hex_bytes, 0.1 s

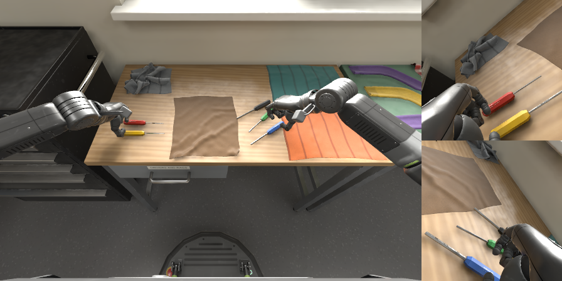R 235 516 424, 0 100 -1, -60 1 80, 17, tips 17 24 107, 17 69 108, 6 43 74, -10 40 66, -21 39 60. L -298 517 405, 0 100 0, 0 0 -100, 17, tips 17 -25 106, 17 -69 108, 6 -43 74, -10 -40 66, -21 -39 60. Base. Head 0 52. Camera 1337, 0 83 56, 100 0 0

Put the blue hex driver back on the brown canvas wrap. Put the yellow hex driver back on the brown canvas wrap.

801801810800800800D3780080080080080080080080080080080080080080080080480180D800800800D33800800800800800800800800800800800800800800800800800800800800
